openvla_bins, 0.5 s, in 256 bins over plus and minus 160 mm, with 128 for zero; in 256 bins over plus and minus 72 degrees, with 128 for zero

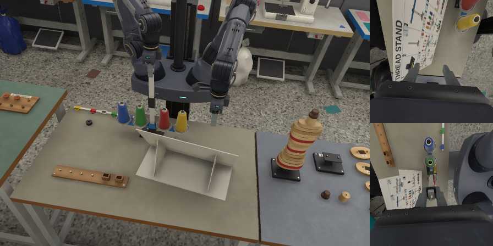R -145 -219 1228, -7 71 70, 14 -69 72, 21. L 118 -22 1150, -6 71 70, 14 -69 71, 60. Base. Camera 1099, 6 -71 -70

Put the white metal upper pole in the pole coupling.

127 135 134 128 128 128 1 128 128 128 128 128 128 140 128 128 128
